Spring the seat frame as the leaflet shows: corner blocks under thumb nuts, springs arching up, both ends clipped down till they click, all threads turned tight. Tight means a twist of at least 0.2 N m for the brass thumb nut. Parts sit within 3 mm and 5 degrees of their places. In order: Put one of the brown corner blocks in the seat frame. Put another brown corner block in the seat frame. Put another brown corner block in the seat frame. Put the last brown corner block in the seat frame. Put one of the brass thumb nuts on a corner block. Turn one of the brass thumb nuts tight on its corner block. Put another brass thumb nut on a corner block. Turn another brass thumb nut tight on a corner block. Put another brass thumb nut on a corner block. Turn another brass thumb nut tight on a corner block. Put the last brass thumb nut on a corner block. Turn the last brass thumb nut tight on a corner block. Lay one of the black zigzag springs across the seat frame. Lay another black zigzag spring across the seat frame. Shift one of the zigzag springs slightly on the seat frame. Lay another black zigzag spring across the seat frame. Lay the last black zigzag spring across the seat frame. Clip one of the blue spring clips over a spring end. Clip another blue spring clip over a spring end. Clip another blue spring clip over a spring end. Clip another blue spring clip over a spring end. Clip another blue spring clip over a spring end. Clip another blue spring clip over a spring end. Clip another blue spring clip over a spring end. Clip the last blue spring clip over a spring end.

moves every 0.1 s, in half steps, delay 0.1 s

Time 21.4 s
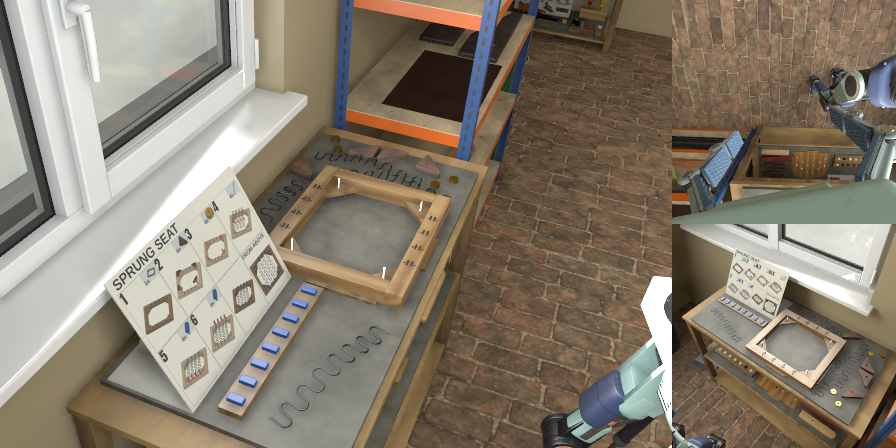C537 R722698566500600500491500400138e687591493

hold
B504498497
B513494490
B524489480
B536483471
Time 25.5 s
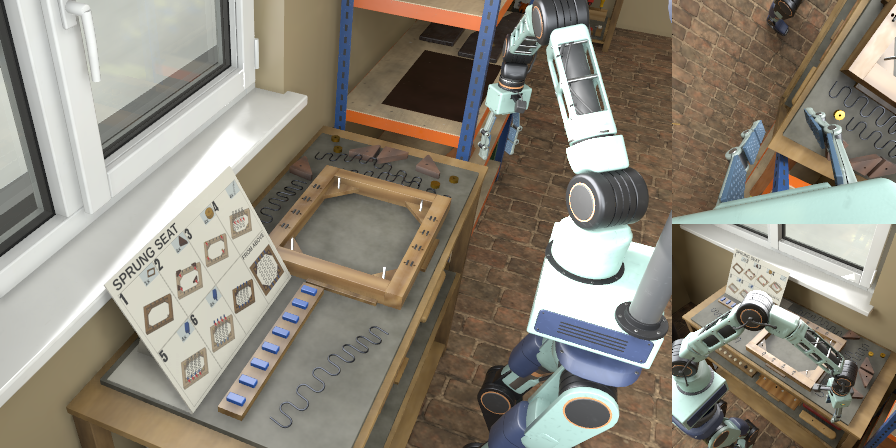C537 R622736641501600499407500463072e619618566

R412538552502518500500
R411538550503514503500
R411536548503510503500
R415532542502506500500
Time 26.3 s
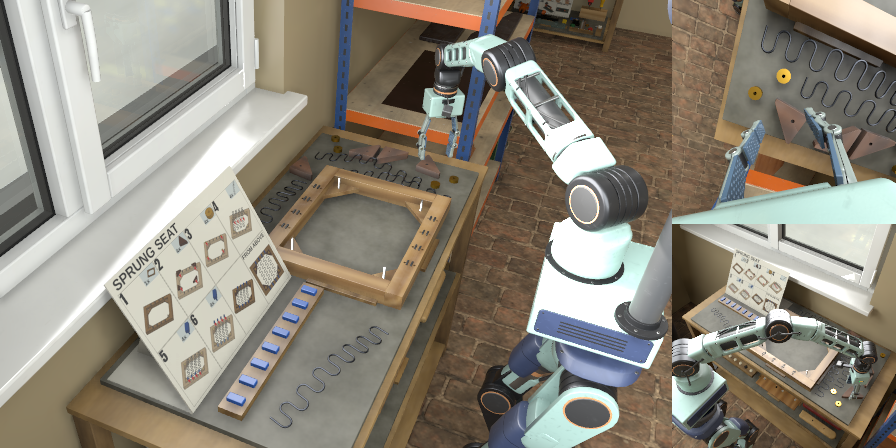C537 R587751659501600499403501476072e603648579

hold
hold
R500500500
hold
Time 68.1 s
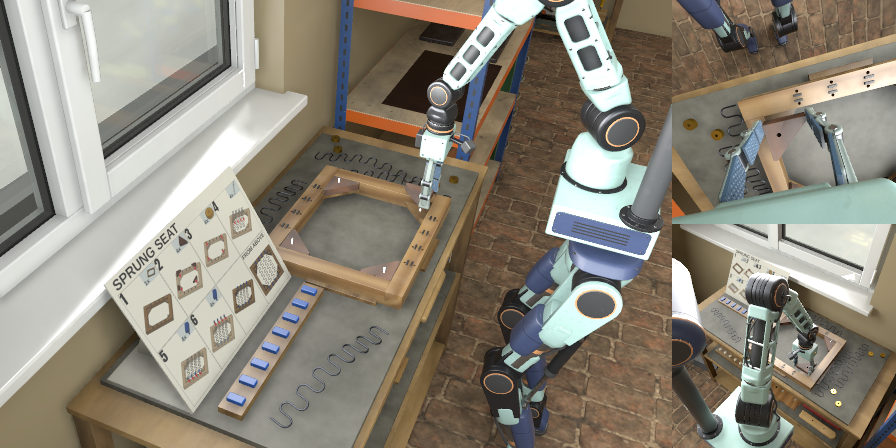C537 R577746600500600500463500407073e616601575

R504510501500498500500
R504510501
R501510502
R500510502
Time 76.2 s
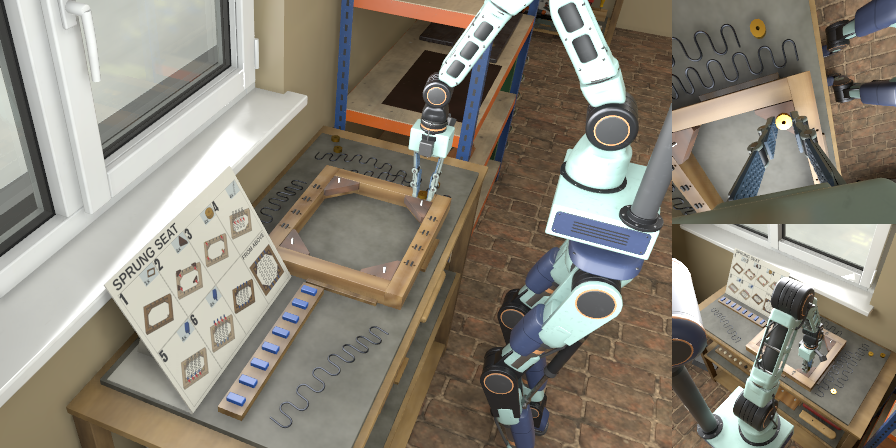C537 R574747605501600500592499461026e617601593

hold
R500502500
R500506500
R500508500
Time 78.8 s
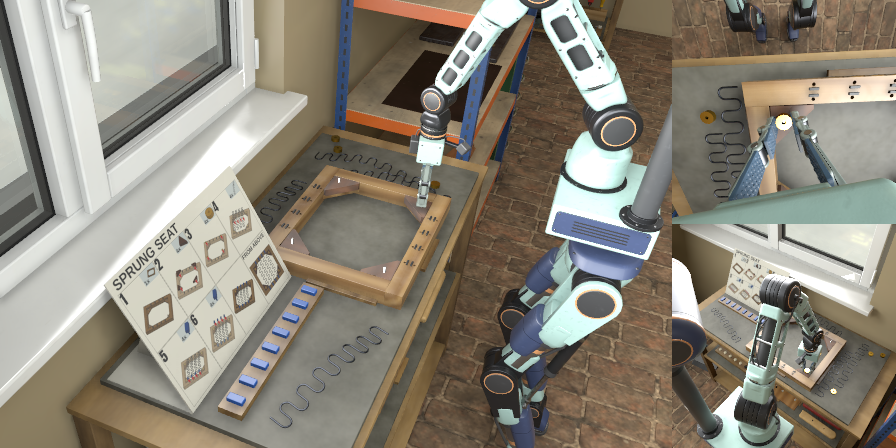C537 R574752605500600500473500404025e611605583

R499500496500604500500
R499500496500604500500
R499500496498604500500
R499500496498604500500
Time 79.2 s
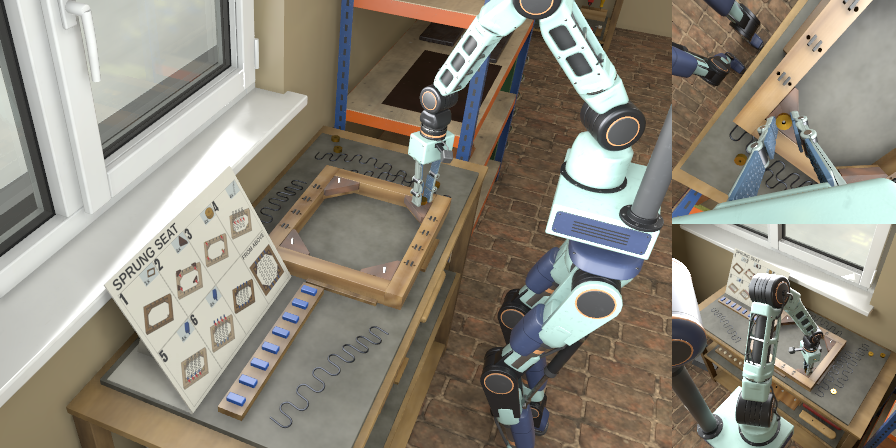C537 R574752606500600501412500452025e608606574

R499500496500604500500
R497500495500606500500e491516456
R497500495498604501500
R499500498500602502504e490518460
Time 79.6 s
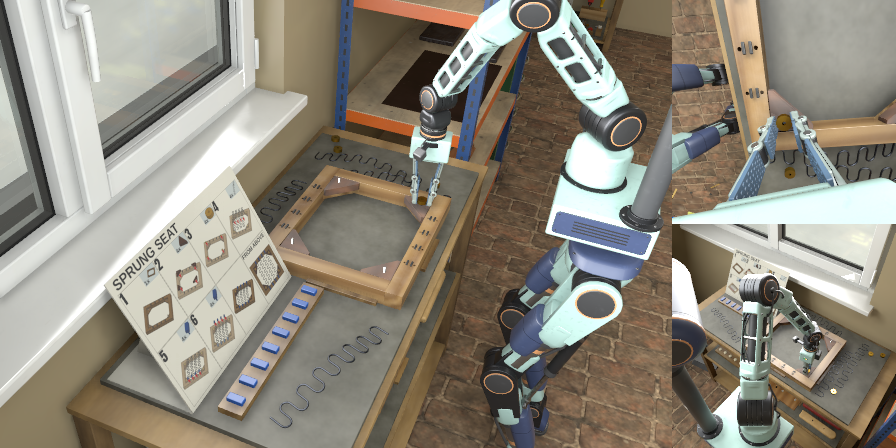C537 R574752605500600500404500530024e606609566

R499500498500604500500
R499500498500604500500
R499500498498598500500
R499500498498560500500
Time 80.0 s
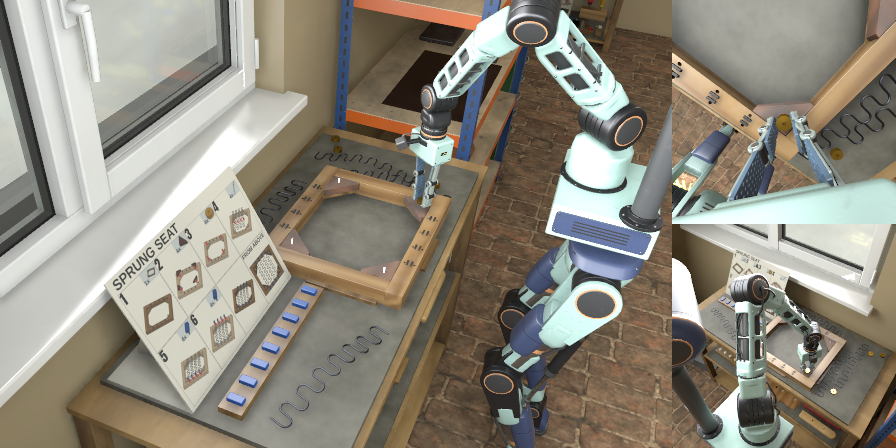C537 R574752605500600500454499589024e603614557

hold
hold
hold
R500500500500500500500
hold
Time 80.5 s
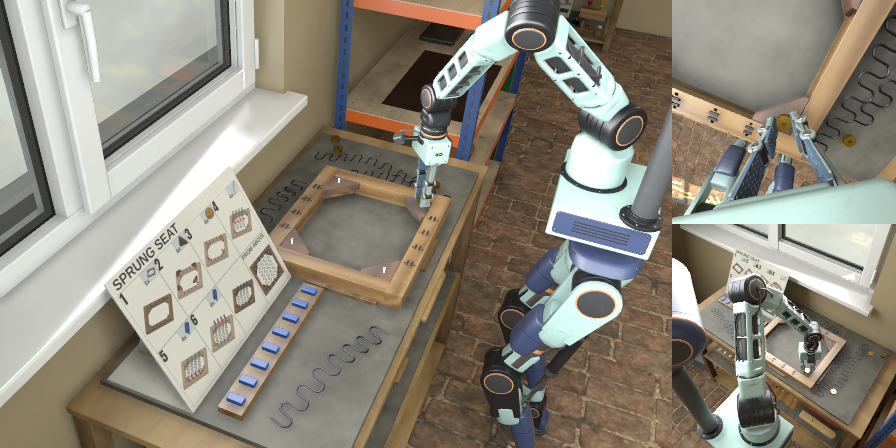C537 R574752606500600500471499596024e602615555

hold
hold
R500500498500452500511
R499500496500406500500
R500500498500392500500
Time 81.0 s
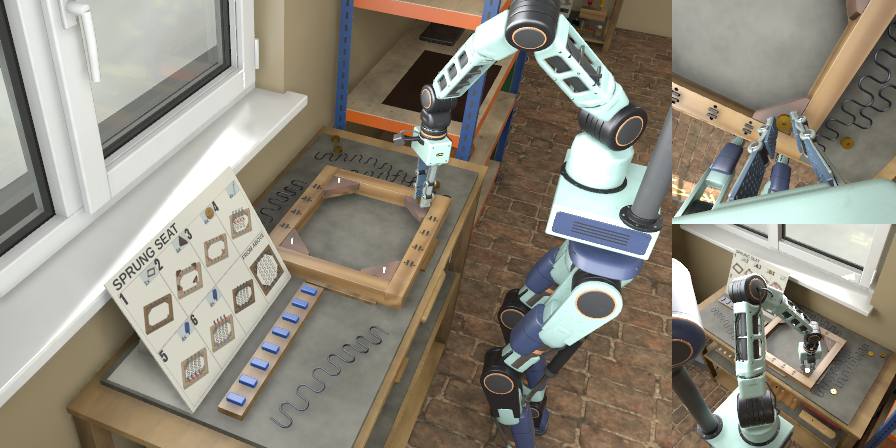C537 R574752605500600500457499590026e603614556

R500500500500390500500
R500500500500388500500
R500498502500392500500e511484536
R502498500500392500500
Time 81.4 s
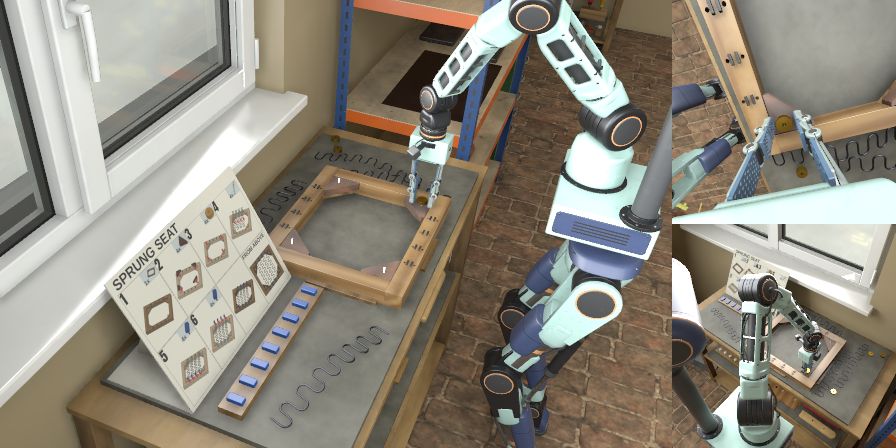C537 R574752605500600500404500528035e605610566

R500500500500390500500
R500500502502390500500
R500500502500390500500
R502500500500392500500
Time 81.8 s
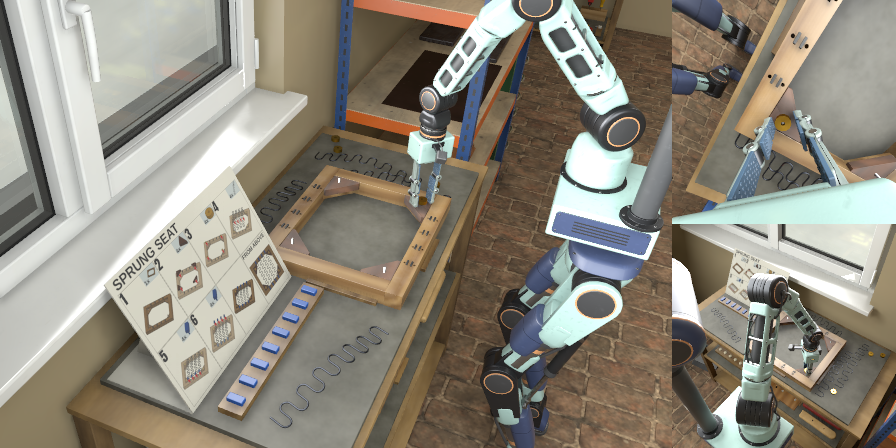C537 R574752605500600500415500448035e608607574

R500500500500392500500
R500500500500390500500
R500500500500392500500
R502500500500392500500e509494529
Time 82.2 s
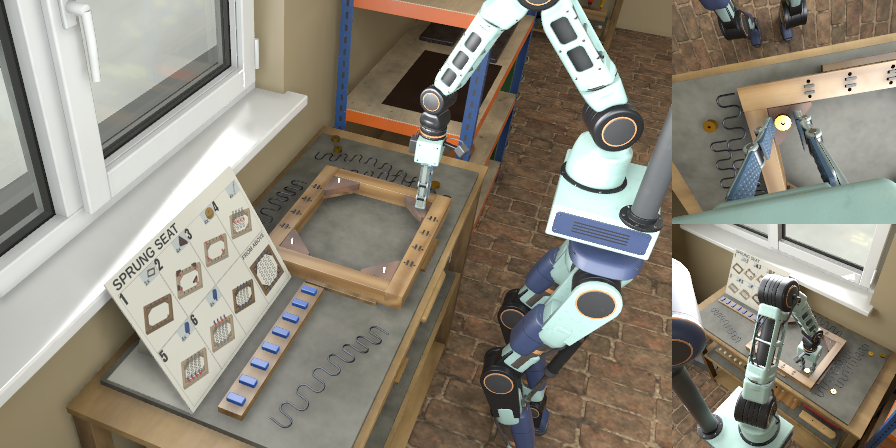C537 R574752605500600500492500400035e611604585

R502500500500392500500
R500500500500390500500
R500500502500392500500
R500500502502392500500
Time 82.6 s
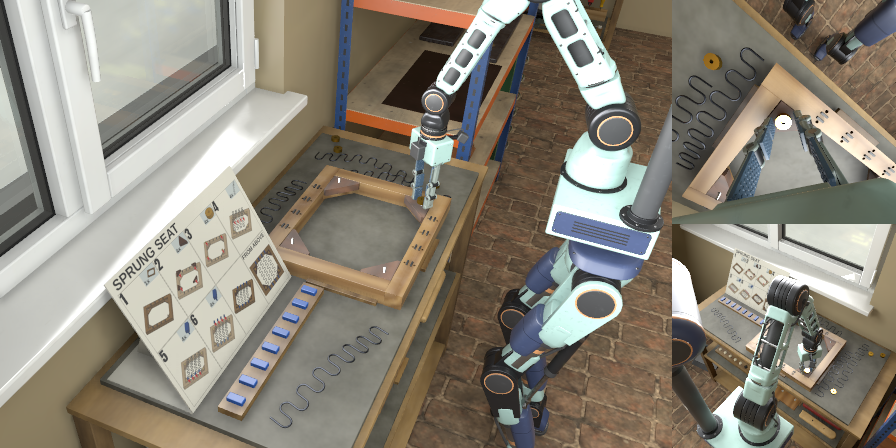C537 R574752605500600500560500420035e613604590

R500500500502392500500
R502500500500392500500
R502500500500392498500
R500500500500392498500
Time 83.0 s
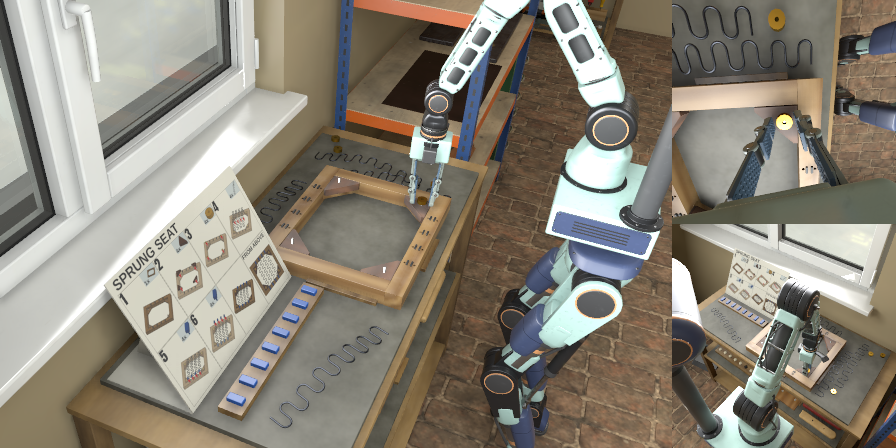C537 R574752605500600500600500501035e616604599

R500500500500406500485
R500500502500484500500e502500500
R500500500500566502500
R500500498500606500500
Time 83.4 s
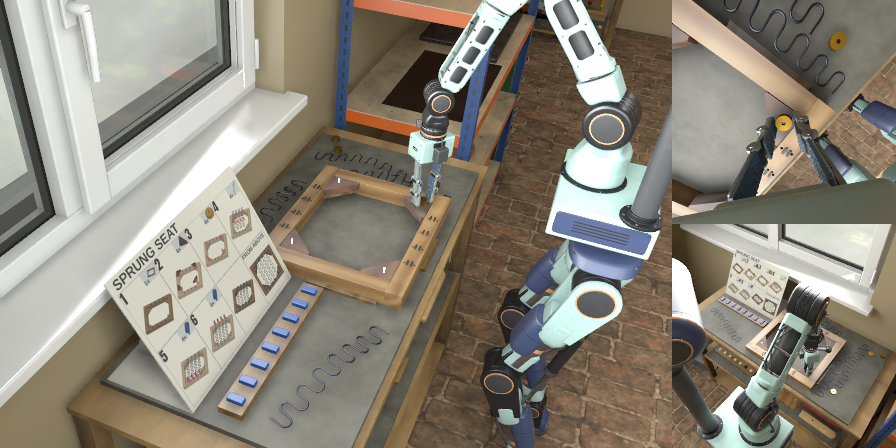C537 R574752605500600500590500544025e617605602

R500500498498610500500
R499500498500610500495
R499500498500610500500
R499500498500608500500e487500462
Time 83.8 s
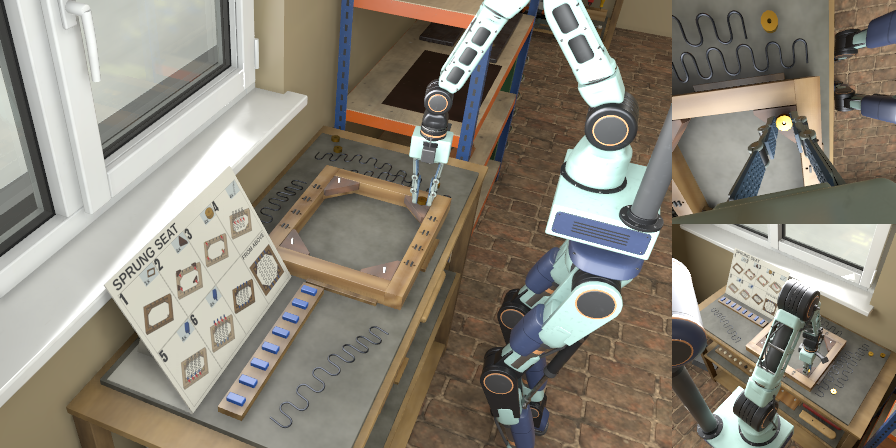C537 R574752605500600500593500464024e614604595

R499500498500610502500
R499500498500610502500
R497500497498610501500
R497500497498608500500
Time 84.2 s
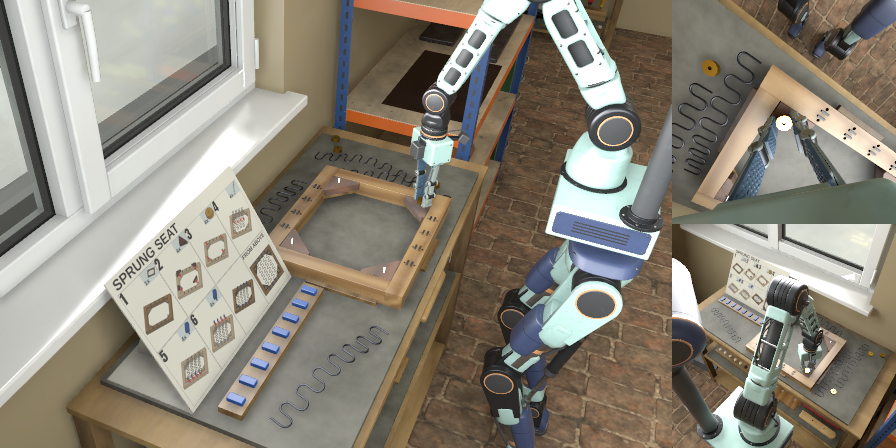C537 R574752605500600500526500403024e612604586

R497500497500608500500e488506460
R497500497500610500500
R497500497500610502500
R497500497500608502500e488508460
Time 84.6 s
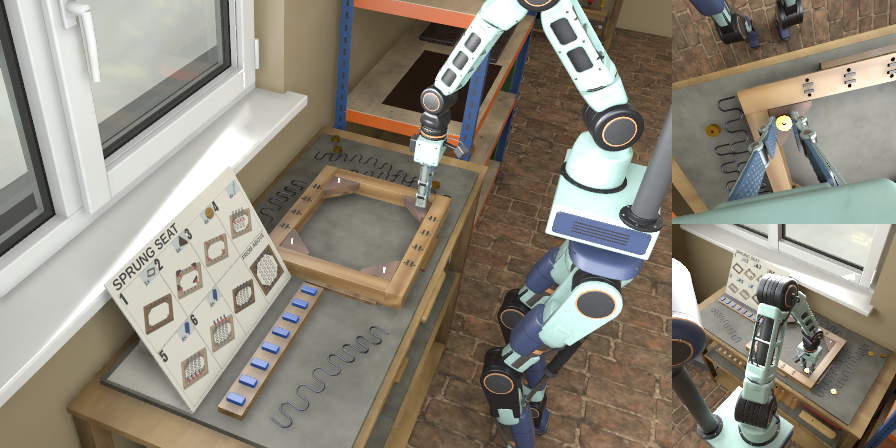C537 R574752605500600500445500416024e609606578

R497500497498608501500
R497500497498608500500
R497500497498608500500
R497500497500608502500
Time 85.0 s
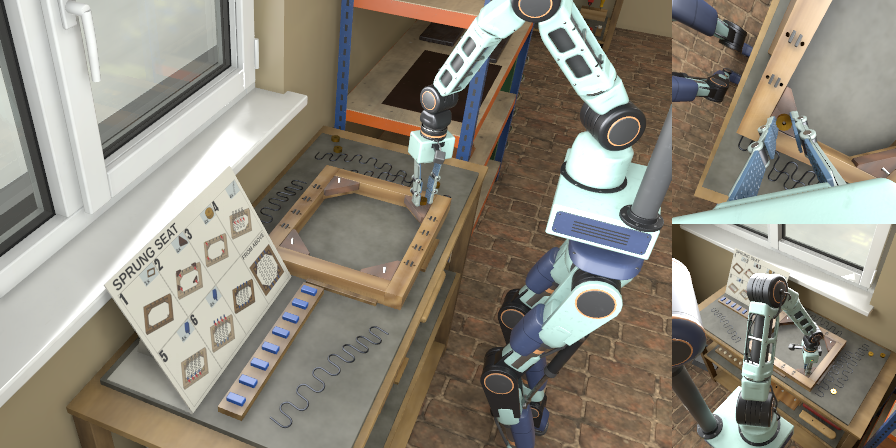C537 R574752605500600500404500474024e607608571

R497500497500608500500e489518454
R499500498500610500500
R499500498500610500500
R499500498498610500500
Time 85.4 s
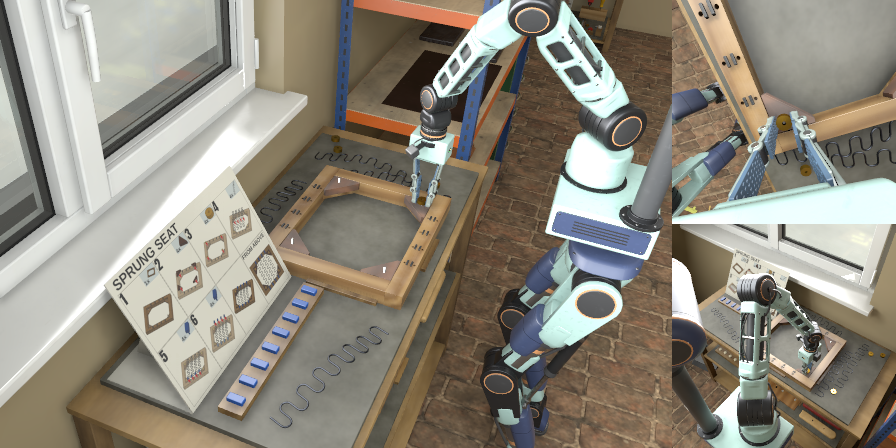C537 R574752605500600500415500553024e604611562

R499500498498602500500e488524460
R499500496500562500500
R499500496500522500500
hold
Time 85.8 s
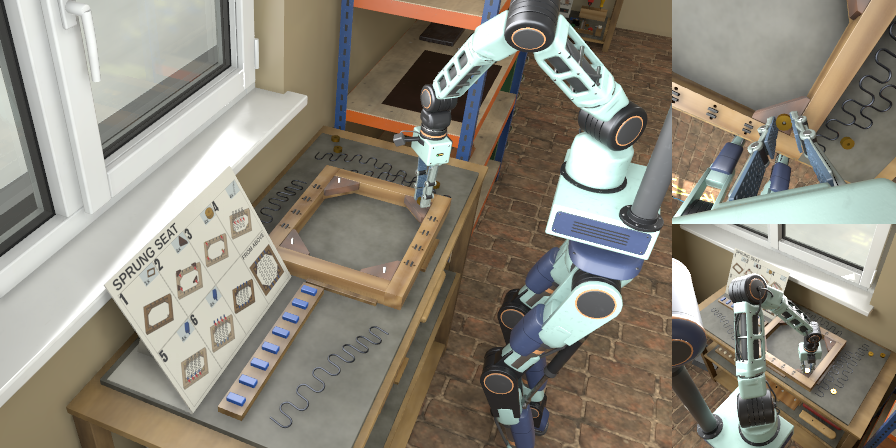C537 R574752606500600501468499595024e602615555

hold
R500500500500500500500
hold
hold
hold
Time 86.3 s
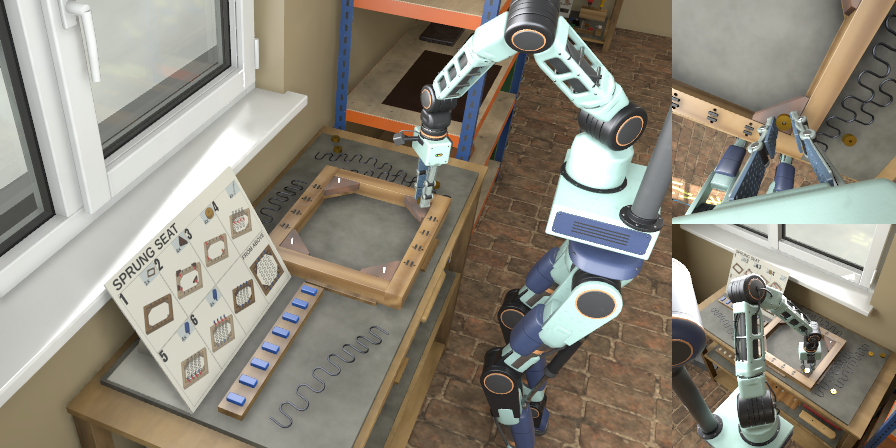C537 R574752606500600501471499596024e602616554

R499500498500452500511
R499500496500404500500
R499500498500390500500
R500500500500392500500
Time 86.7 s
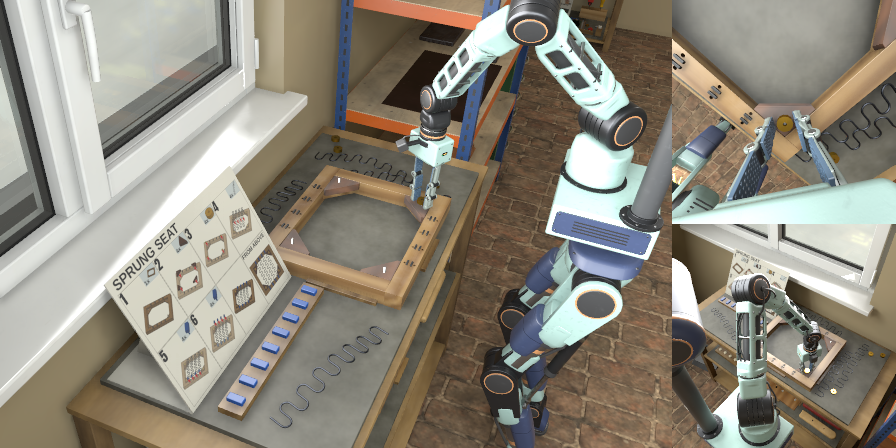C537 R574752605500600500431500573036e603613558

R500500500500392500500
R502498500500390500500e511482538
R502498500500392500500
R500500500500390500500
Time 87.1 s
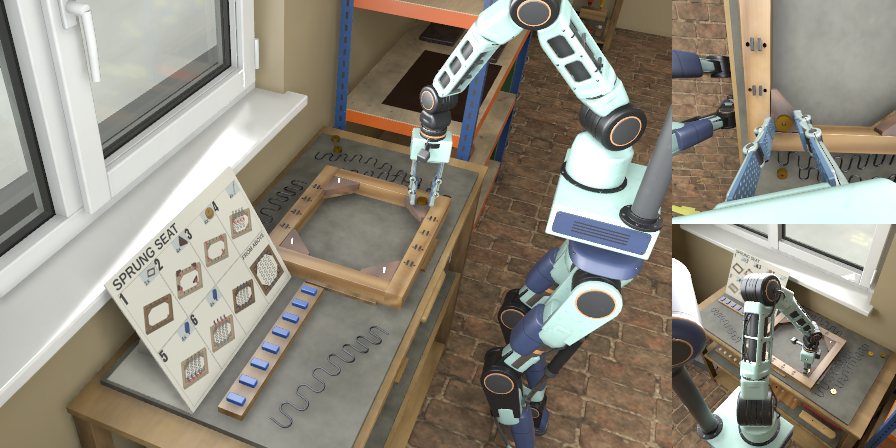C537 R574752605500600500400500498035e606609567

R500500502500392500500
R500500502500392500500
R500500500500392500500
R500500500500392500500
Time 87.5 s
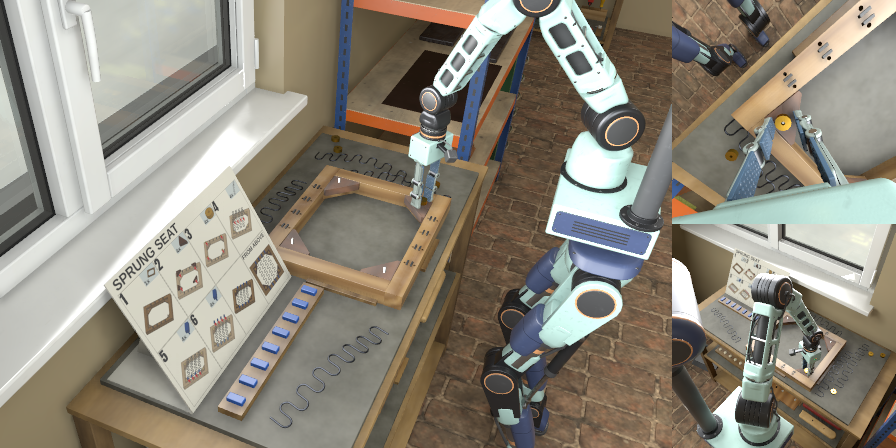C537 R574752605500600500435500424036e608606576

R500500500500392500500
R500500502500392500500
R501500502500390500500e511496530
R502500500500390500500
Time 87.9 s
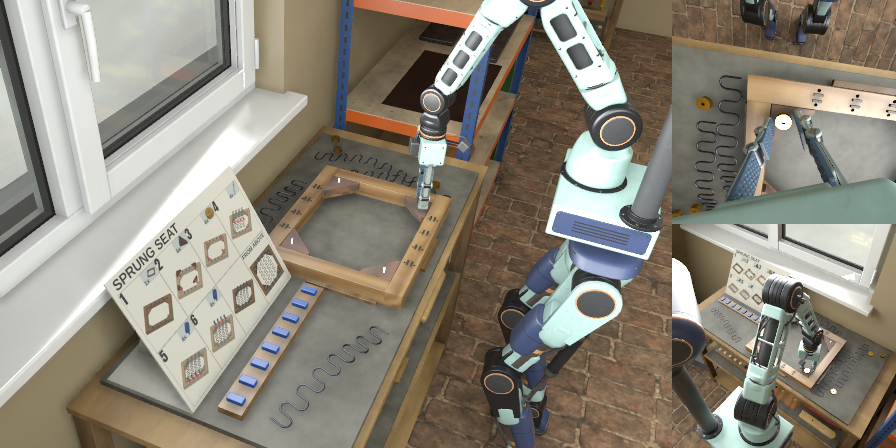C537 R574752605500600500512500401035e611605585

R500500500500392500500
R500500500500392500500
R500500500502392500500
R500500500502392500500
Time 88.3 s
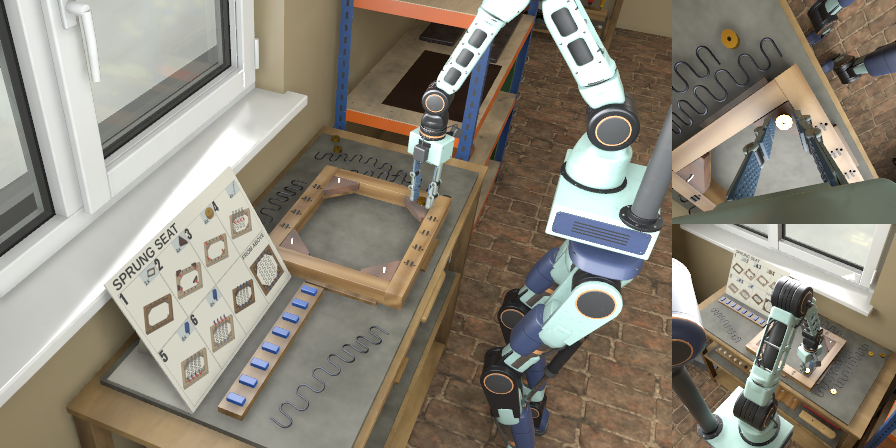C537 R574752605500600500582500443035e613604592

R502500500500392500500
R501500502500390500500
R500500500500392500500
R500500500500406498485
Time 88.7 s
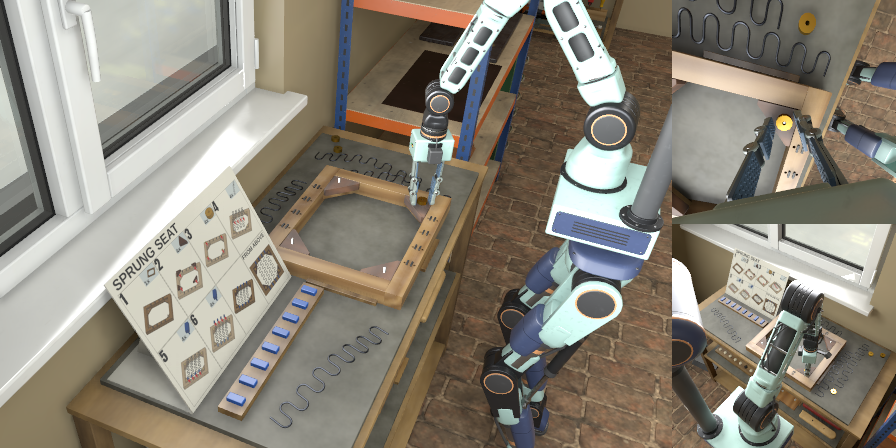C537 R574752605499600500597501523035e616604599

R500500500500486500500
R500500500500568500500e490496473
R500500498500604500500
R500500498500610500500
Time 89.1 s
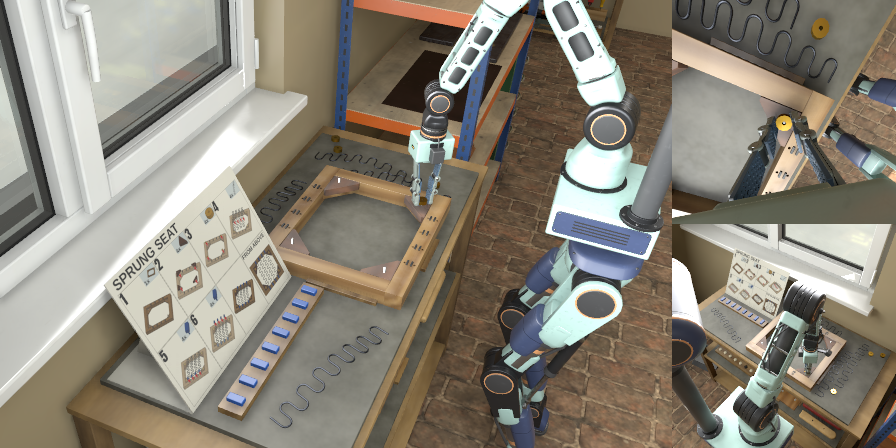C537 R574752605500600500599500516025e616604600

R499500498500610502500
R499500498500612502495
R499500498498610500500
R499500498498610500500e489502462
